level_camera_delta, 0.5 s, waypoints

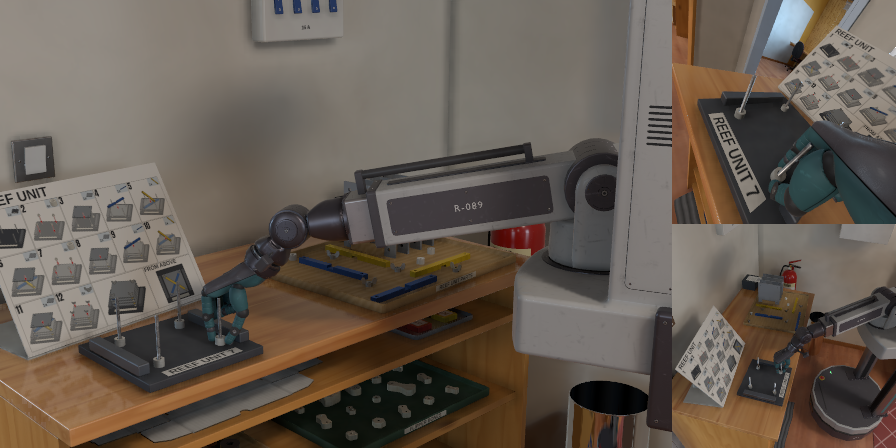R -203 591 1493, -8 99 -13, -96 -4 29, 0, tips 16 33 122, 16 64 122, 7 33 70, -8 29 64, -17 30 56. Base. Camera 627, 0 25 97, 100 1 0

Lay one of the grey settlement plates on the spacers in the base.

R500434500500500500510t500493500i499505500m499502512r499501510l500500507 B500500500
